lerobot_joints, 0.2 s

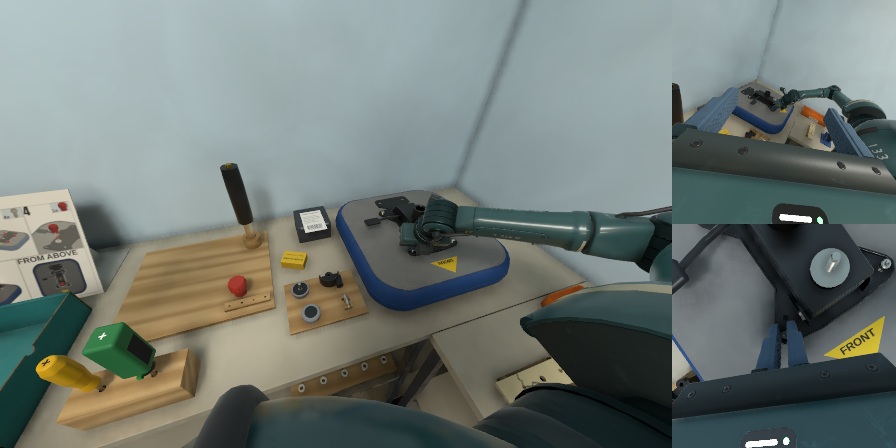R joints 65 76 -84 115 -133 68 76, 461 -403 113, 43 -24 -87, -46 -89 2, 10. L joints 43 54 7 116 -53 71 -11, 376 207 531, 25 -97 -7, -96 -25 15, 110. Torso joints 430. Base. Head -21 39. Camera 109 -30 569, 73 -27 -63, -35 -94 0
{"right_j1.pos": 65.2, "right_j2.pos": 76.2, "right_j3.pos": -83.5, "right_j4.pos": 114.9, "right_j5.pos": -132.6, "right_j6.pos": 67.8, "right_j7.pos": 76.0, "right_grip.pos": 9, "left_j1.pos": 43.5, "left_j2.pos": 53.8, "left_j3.pos": 6.8, "left_j4.pos": 116.0, "left_j5.pos": -53.2, "left_j6.pos": 71.3, "left_j7.pos": -11.3, "left_grip.pos": 100, "t1.pos": 430.3, "forward.pos": 0.0, "left.pos": 0.0, "turn_left.pos": 0.0, "pan.pos": -20.7, "tilt.pos": 39.0}

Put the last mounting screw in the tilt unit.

{"right_j1.pos": 65.2, "right_j2.pos": 76.2, "right_j3.pos": -83.5, "right_j4.pos": 114.9, "right_j5.pos": -132.6, "right_j6.pos": 67.8, "right_j7.pos": 76.0, "right_grip.pos": 22, "left_j1.pos": 43.5, "left_j2.pos": 53.8, "left_j3.pos": 6.8, "left_j4.pos": 116.0, "left_j5.pos": -53.2, "left_j6.pos": 71.3, "left_j7.pos": -11.3, "left_grip.pos": 100, "t1.pos": 430.3, "forward.pos": 0.0, "left.pos": 0.0, "turn_left.pos": 0.0, "pan.pos": -20.7, "tilt.pos": 39.0}
